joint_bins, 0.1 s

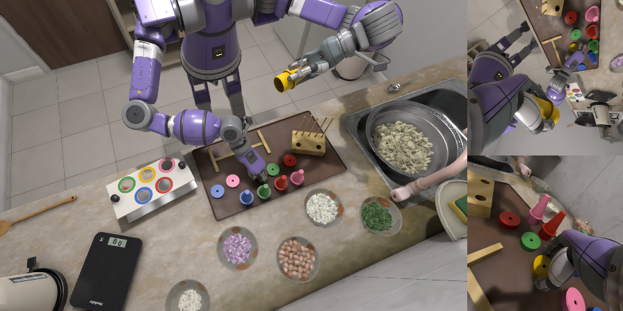R joints 77 32 -78 102 37 -64 49, 508 -22 21, 0 1 -100, 91 41 0, 44, tips 15 17 124, 24 76 125, 6 75 125, -10 40 65. L joints 98 47 -48 95 -49 87 -7, 448 65 401, 15 -99 -4, 50 4 86, 33, tips 14 -22 124, 23 -70 125, 5 -70 125, -10 -43 56. Torso joints 493. Base. Camera 806 -199 855, -42 13 -90, 34 94 -2

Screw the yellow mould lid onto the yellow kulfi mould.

128 128 128 128 128 128 128 73 128 130 127 128 126 128 128 126 127 128 128 127 128 128 128 128 128 128 128 49 128 128 128 128 128 128 128 128 128 128 128 128 128 128 128 128
